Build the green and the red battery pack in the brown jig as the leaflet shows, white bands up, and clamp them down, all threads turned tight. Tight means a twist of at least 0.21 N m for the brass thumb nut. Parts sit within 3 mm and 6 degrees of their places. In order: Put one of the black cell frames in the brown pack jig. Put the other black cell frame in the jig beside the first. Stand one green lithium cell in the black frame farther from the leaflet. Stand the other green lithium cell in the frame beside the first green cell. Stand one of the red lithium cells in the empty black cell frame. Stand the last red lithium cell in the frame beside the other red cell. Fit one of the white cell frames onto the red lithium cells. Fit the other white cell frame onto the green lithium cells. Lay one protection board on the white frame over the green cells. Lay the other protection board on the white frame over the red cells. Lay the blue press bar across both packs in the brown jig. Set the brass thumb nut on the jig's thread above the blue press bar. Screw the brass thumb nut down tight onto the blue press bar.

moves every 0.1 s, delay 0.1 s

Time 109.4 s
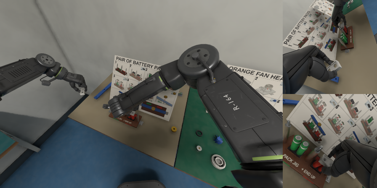C546 R483628338500600500538500593018t513518605i513561605m506537557r492534549l482534545e537542316 L416609361500600500402500479009t513476604i513446605m506462553r491464547l482465542e388552286

R501498499t500498500i500501500m500500505 L502499498
R504487498500498500500t500495500i500505500r500500502l500500501e504487499 L510500496500496500500
R509475497500494500500r500499502l501500501e510473497 L519501494500490500500
R519474493500488500500m500500501r500500502l501500501e522469497 L529501490500484501500
R528481490500482500500r500500502l500500501e533473497 L537501487500480500500
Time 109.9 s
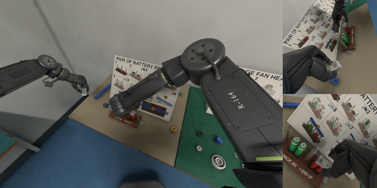C546 R485622338500600500532500595025t512514605i513566605m506537562r492533554l482534548e540535315 L421610360500600500405500470009t513476604i513446605m506462553r491464547l482465542e386551283

R533489488500478500500l500500501 L541501487500478500500
R535493488500476500500l500500501e547488497 L543502487500477499500
R535494487500476500500l500500501e549490495 L542503487500477500500
R536494487500476500500e556497493 L542502486500477499500
R535494486500475500500e562505490 L542502486500477499500
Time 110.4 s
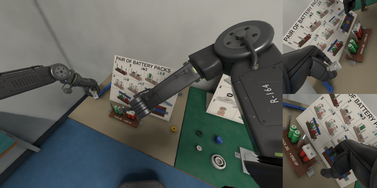C546 R499618333499600501498499600026t512513605i513566605m506537562r492534555l482534549e560528313 L437611355499600499420499440009t513476604i513446605m506462553r491464547l482465542e383545280

R536494487500475499500e568514486 L543502486500477499500e510482510
R536495487500475500500l501499501e570518481 L543502486500477500500e513489512
R535494487500476500500e569520475 L543503486500477500500
R535494487500476500500e567520468 L542508486500477500500
R534494487500476500500e563519463 L540515487501477499500
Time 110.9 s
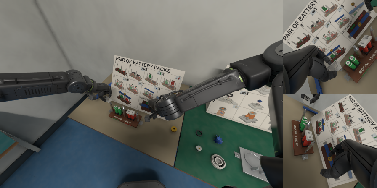C546 R513616328500600501462499593026t512513605i513566605m506537562r492534555l482533550e589535305 L455613349499600499444498417009t513476604i513446605m506462553r491464547l482465542e388541286

R531495489500478500500e554517462 L531524490501482499500
R527496491500481500500e541512466 L520530494501488499500
R517497494500488500500e526508477 L510525497
R508498496e513504488
hold
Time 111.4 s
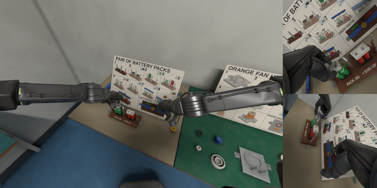C546 R523614325499600501441499581026t512513605i513566605m506537562r492533555l482533550e604540293 L463623347500600499459499409009t513476604i513446605m506462553r491464547l482465542e393547292

hold
hold
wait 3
R499500499 L498500499
hold
hold
